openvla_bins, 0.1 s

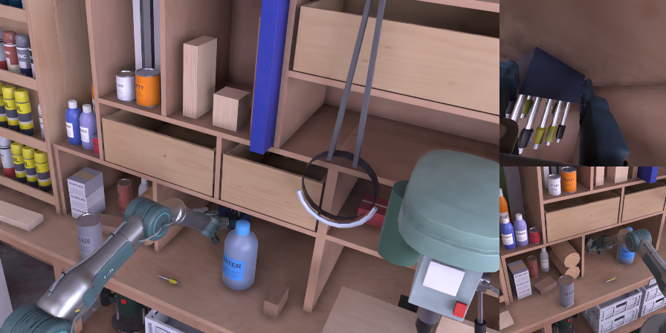R -135 221 1949, 6 6 100, -99 -12 7, 90. Camera 1204, 8 -87 -49

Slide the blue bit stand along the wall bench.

122 128 127 128 124 125 255
